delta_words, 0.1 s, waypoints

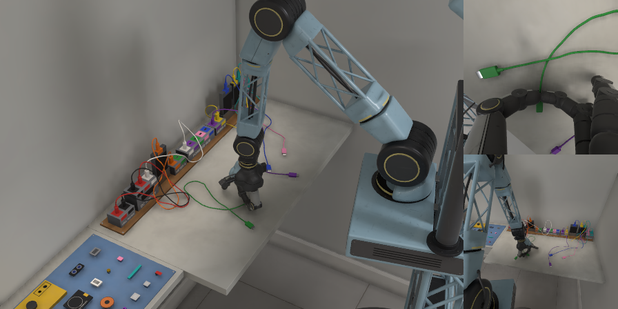R 26 1453 1619, -2 99 10, -46 -10 88, 0, tips 0 -12 158, 30 103 173, 0 8 161, -30 104 173. Base. Camera 2290, -1 61 79, 100 2 0

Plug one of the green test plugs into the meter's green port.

R right 1 up 27 away 1 tipaway 0t500511493i500494503m500482489r500500500 B500500500
